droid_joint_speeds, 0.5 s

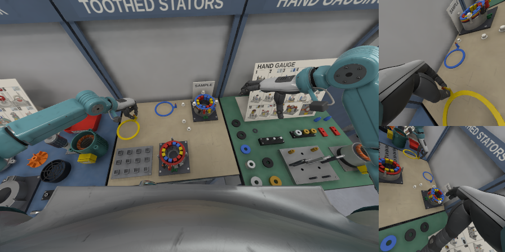R joints 28 53 -11 125 71 -85 -4, 409 -255 255, 0 0 -100, 70 71 0, 96, tips 15 -30 112, 21 123 113, 4 124 114. L joints 45 58 -62 98 53 -43 18, 494 284 79, 0 0 -100, -91 41 0, 1, tips 15 -34 125, 16 -55 126, 6 -44 63. Torso joints 391. Base. Camera 110 0 612, 51 0 -86, 0 -100 0

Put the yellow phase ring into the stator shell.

[0.00, 0.00, 0.00, 0.00, 0.00, 0.00, 0.00, 0.00, 0.000, 0.000, 0.000, 0.000, 0.000, 0.000, 0.000, 0.000, 0.000, 0.24, 0.08, -0.11, 0.24, 1.12, -0.27, -1.68, 1.00, 0.000, 0.000, 0.000, 0.000, 0.000, 0.000, 0.000, 0.000, 0.000, 0.000, 0.000, 0.000, 0.000]
